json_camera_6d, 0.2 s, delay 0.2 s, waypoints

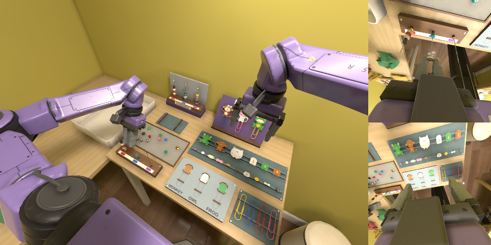R 198 18 482, 0 68 74, 85 39 -36, 94. L -211 75 623, -21 88 42, 86 38 -35, 18. Base. Camera 653, 0 -68 -74
{"right": {"position": [0.198, 0.018, 0.482], "rotation": [0.530, -0.625, 0.573, 0.848, 0.391, -0.358], "gripper": 0.094}, "left": {"position": [-0.211, 0.075, 0.623], "rotation": [0.463, -0.291, 0.837, 0.860, 0.376, -0.345], "gripper": 0.018}, "base": [0.000, 0.000, 0.000]}

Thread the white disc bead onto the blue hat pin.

{"right": {"position": [0.198, 0.018, 0.482], "rotation": [0.530, -0.625, 0.573, 0.848, 0.391, -0.358], "gripper": 0.094}, "left": {"position": [-0.211, 0.121, 0.674], "rotation": [0.464, -0.289, 0.837, 0.859, 0.380, -0.344], "gripper": 0.015}, "base": [0.000, 0.000, 0.000]}
